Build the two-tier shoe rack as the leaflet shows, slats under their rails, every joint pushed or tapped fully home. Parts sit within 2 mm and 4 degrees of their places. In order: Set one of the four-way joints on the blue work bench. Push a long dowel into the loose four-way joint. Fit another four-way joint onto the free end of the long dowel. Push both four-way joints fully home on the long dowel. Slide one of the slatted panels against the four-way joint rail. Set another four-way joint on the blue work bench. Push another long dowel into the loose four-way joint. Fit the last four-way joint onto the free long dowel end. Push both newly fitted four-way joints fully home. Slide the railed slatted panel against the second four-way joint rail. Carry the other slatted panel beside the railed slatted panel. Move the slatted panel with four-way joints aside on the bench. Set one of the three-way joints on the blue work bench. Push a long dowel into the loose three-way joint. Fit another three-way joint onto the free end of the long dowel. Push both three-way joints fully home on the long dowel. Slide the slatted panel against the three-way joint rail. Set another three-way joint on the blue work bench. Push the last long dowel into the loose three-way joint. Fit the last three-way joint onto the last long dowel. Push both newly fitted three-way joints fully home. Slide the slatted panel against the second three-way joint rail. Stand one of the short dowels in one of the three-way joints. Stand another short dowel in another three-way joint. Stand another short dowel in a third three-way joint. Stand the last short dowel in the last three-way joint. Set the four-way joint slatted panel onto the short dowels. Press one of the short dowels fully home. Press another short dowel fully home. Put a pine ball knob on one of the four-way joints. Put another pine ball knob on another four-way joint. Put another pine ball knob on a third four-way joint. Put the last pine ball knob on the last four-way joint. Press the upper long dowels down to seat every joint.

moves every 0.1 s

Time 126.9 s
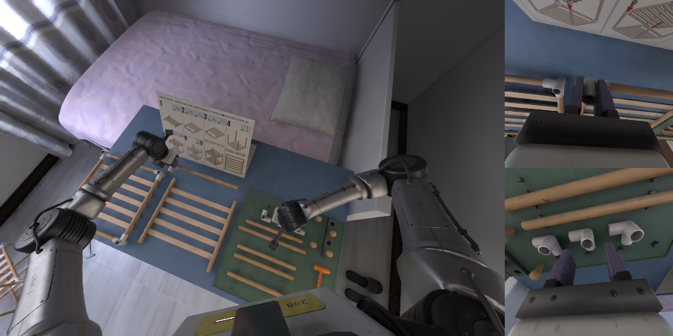C568 R529682264500600500407500537050e604614287 L410678329501600500593500464020e382611255

R496525491
R499516497
R501508501500500500460
R501503500500500500466
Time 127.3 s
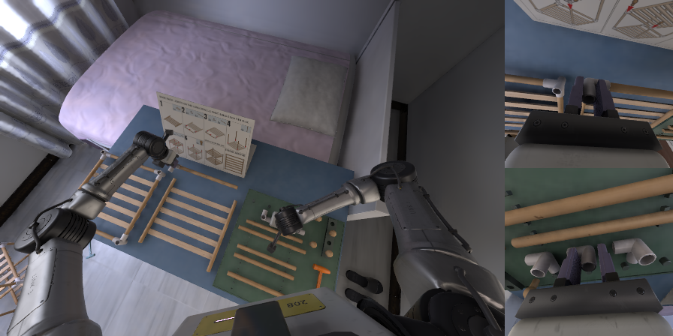C568 R528690262500600500407500536026e602619285 L410678329501600500593500464020e382611255

hold
L499500500
hold
hold
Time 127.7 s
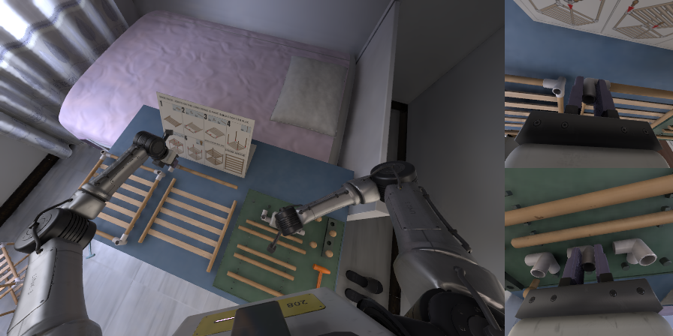C568 R528690262500600500407499536020e602619285 L410678329500600500593500464020e382611255

R500486500e499492506
R497470499500502500500
R485463493500512501500
R471464483500523504500
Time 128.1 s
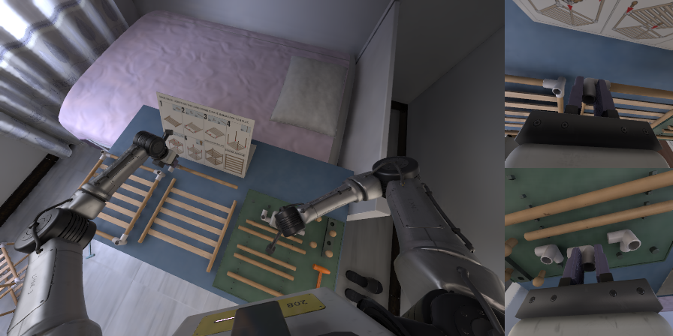C568 R525680261499600500410499543020e601616288 L410678330501600500593499464020e382611255

R456474473500533506500
R446484468500540507500
R441489465499544508500
R441490465498545509500
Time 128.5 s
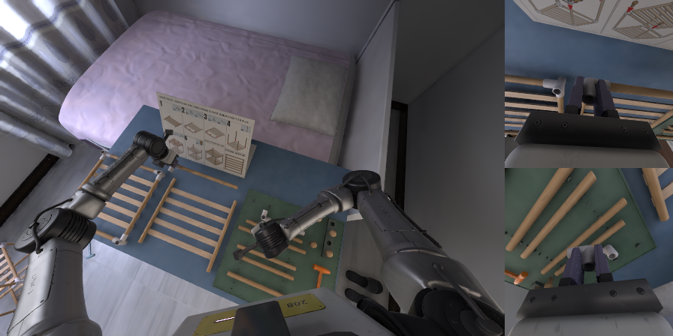C568 R504671249490599503446492584020e582633282 L410678330500600500593500464020e382611255

R441491467497544510500
R440491472496543510500
R438492486494543511500
R440493504493543511500
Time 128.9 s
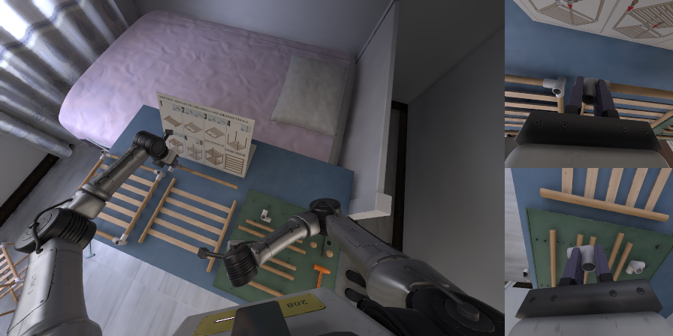C568 R478667238479597507509494599020e559650263 L410678329500600500593500464020e382611256

R457498530492543511500
R480504551491542512500
R508510560490542512500e532506490
R528512559489542512500
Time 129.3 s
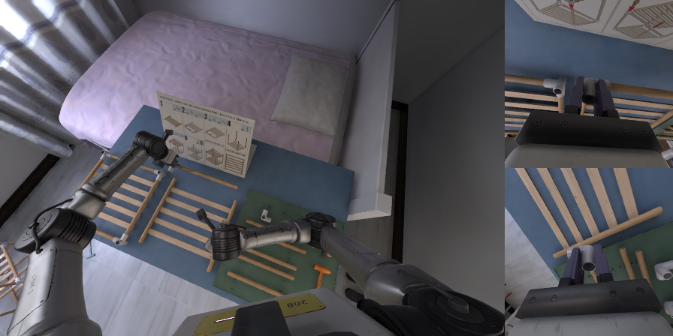C568 R468668256469594511566513574020e559654254 L410678330500600500593500464020e382611255

R538513555488541513500
R542514553487540513500
R544514552486540513500
R542514551486539513500
